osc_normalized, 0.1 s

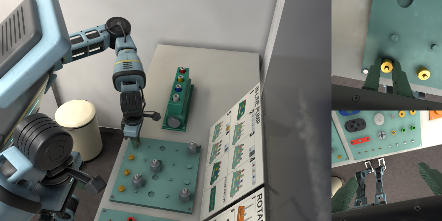R 423 -280 378, 0 0 -100, 0 -100 0, 110. L 414 217 15, 1 0 -100, 0 -100 0, 20. Base. Camera 675 -589 982, -13 71 -69, 99 17 -1

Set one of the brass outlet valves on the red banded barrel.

[0.000, 0.000, 0.000, 0.000, 0.000, 0.000, -1.00, 0.006, 0.017, 0.075, 0.000, 0.000, 0.000, 1.00, 0.000, 0.000, 0.000]
